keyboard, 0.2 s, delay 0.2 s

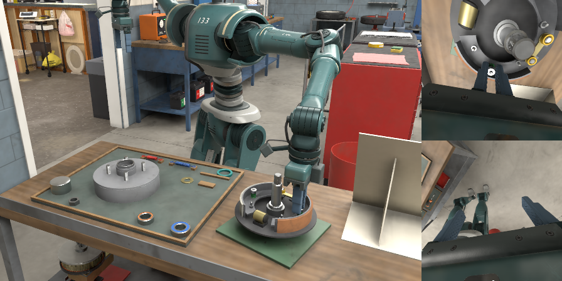R -358 256 1598, 0 100 0, -51 0 86, 110. L 204 487 766, 0 100 0, 51 0 86, 15. Base. Camera 1444, 0 39 92, 100 0 0

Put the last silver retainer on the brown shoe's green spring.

L> z15
